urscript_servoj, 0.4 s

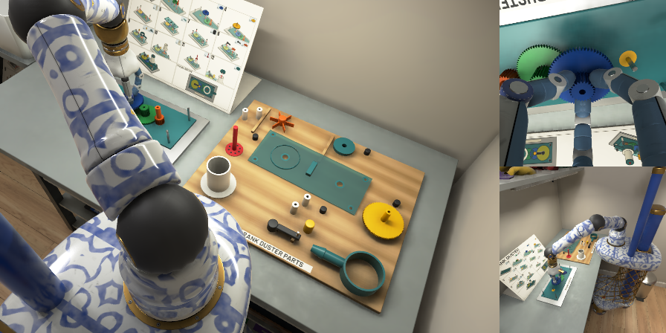R joints -68 64 -34 70 37 55 -23, 443 441 68, 1 1 -100, 62 78 1, 18, tips 0 -17 146, 15 8 147, -16 9 146. Torso joints 593. Base. Camera -103 -179 785, 56 24 -79, 48 -87 7
servoj([-1.1788, 1.1139, -0.5907, 1.2285, 0.6424, 0.9684, -0.3995])
rq_move(222)
set_thumb([0.000, -0.017, 0.146])
set_index([0.015, 0.008, 0.147])
set_middle([-0.016, 0.009, 0.146])
set_torso([0.593])
set_base([0.000, 0.000, 0.0000])

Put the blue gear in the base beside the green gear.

servoj([-1.1730, 1.1346, -0.5811, 1.2205, 0.6464, 0.9535, -0.3994])
rq_move(225)
set_index([0.015, 0.007, 0.147])
